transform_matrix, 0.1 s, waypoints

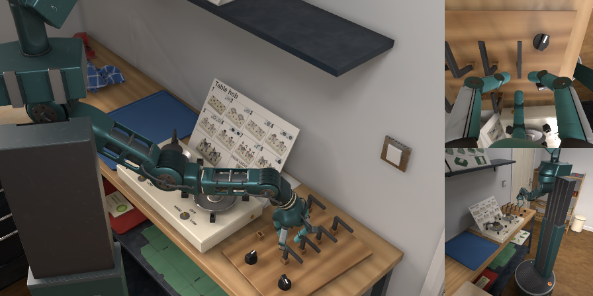R -72 -593 118, 0 0 -100, 7 100 0, 37, tips 0 -27 152, 24 14 152, -23 13 152. Base. Camera -1112 -224 1343, 77 -13 -63, -17 -99 0
matrix: -0.998 0.068 0.004 -0.072 0.068 0.998 -0.001 -0.593 -0.004 -0.001 -1.000 0.118; gripper: 0.037; thumb: 0.000 -0.027 0.152; index: 0.024 0.014 0.152; middle: -0.023 0.013 0.152
base: 0.000 0.000 0.000

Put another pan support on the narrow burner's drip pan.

matrix: -0.998 0.068 0.004 -0.072 0.068 0.998 -0.002 -0.593 -0.004 -0.001 -1.000 0.114; gripper: 0.033; thumb: 0.000 -0.023 0.152; index: 0.020 0.012 0.152; middle: -0.019 0.011 0.152
